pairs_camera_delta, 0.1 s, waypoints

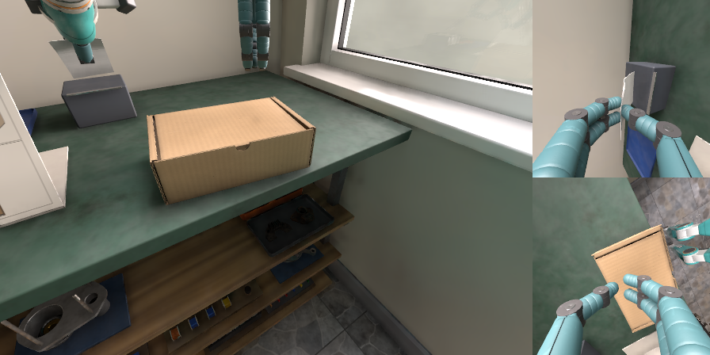R -18 -190 375, 0 84 54, 6 54 -84, 6, tips 0 -12 145, 12 11 147, -12 11 147. L -327 -238 410, -55 -6 84, 24 95 22, 0, tips 0 7 145, 12 -7 146, -12 -6 146. Base. Head -27 38. Camera 1033, 0 -79 -62

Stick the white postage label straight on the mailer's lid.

R: position x=+5 y=-2 z=+1 rotation rx=-0.1 ry=+0.0 rz=+0.5 grip=+1 thumb thumb_x=+0 thumb_y=+0 thumb_z=+0 index index_x=+0 index_y=+0 index_z=+0 middle middle_x=+0 middle_y=+0 middle_z=+0 | L: position x=+29 y=+10 z=-16 rotation rx=-0.5 ry=-0.4 rz=+0.0 thumb thumb_x=+0 thumb_y=-9 thumb_z=-4 index index_x=+0 index_y=+7 index_z=-3 middle middle_x=+0 middle_y=+8 middle_z=-4 | base forward=+0 left=+0 turn_left=+0.0 | head pan=-0.2 tilt=-0.5
